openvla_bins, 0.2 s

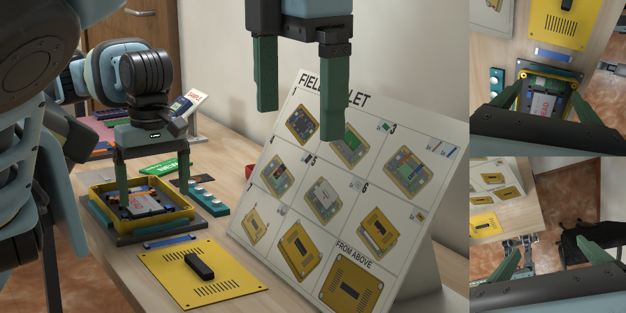R 58 -41 718, 3 95 30, 42 26 -87, 110. L -136 61 1312, 3 95 31, -90 16 -40, 96. Base. Camera 1283, -3 -95 -31

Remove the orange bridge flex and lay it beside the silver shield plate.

128 128 128 128 128 128 255 111 118 161 128 128 128 222 128 128 128
